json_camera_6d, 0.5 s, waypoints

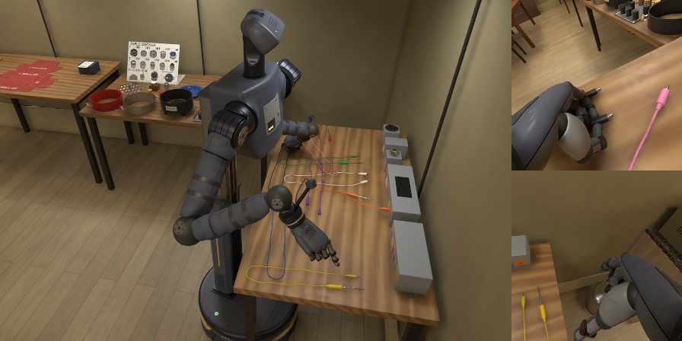R 193 236 1161, 27 62 74, 63 47 -62, 72, tips 15 -12 123, 15 106 124, 6 44 74, -10 40 66, -22 39 59. L 197 -117 2124, 11 55 83, 96 15 -23, 1, tips 17 -34 107, 18 -57 108, 7 -43 74, -10 -41 66, -22 -39 60. Base. Camera 2032, -1 -80 -60
{"right": {"position": [0.193, 0.236, 1.161], "rotation": [0.729, -0.632, 0.262, 0.627, 0.465, -0.625], "gripper": 0.072, "thumb": [0.015, -0.012, 0.123], "index": [0.015, 0.106, 0.124], "middle": [0.006, 0.044, 0.074], "ring": [-0.010, 0.040, 0.066], "little": [-0.022, 0.039, 0.059]}, "left": {"position": [0.197, -0.117, 2.124], "rotation": [0.250, -0.820, 0.515, 0.962, 0.152, -0.226], "gripper": 0.001, "thumb": [0.017, -0.034, 0.107], "index": [0.018, -0.057, 0.108], "middle": [0.007, -0.043, 0.074], "ring": [-0.010, -0.041, 0.066], "little": [-0.022, -0.039, 0.060]}, "base": [0.000, 0.000, 0.000]}

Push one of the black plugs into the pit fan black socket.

{"right": {"position": [0.193, 0.236, 1.162], "rotation": [0.730, -0.632, 0.262, 0.627, 0.465, -0.625], "gripper": 0.072, "thumb": [0.015, -0.012, 0.123], "index": [0.016, 0.106, 0.124], "middle": [0.006, 0.044, 0.074], "ring": [-0.010, 0.040, 0.066], "little": [-0.022, 0.039, 0.059]}, "left": {"position": [0.197, -0.117, 2.125], "rotation": [0.261, -0.816, 0.515, 0.960, 0.163, -0.229], "gripper": 0.000, "thumb": [0.018, -0.036, 0.104], "index": [0.019, -0.053, 0.106], "middle": [0.007, -0.043, 0.068], "ring": [-0.010, -0.041, 0.061], "little": [-0.020, -0.039, 0.056]}, "base": [0.000, 0.000, 0.000]}
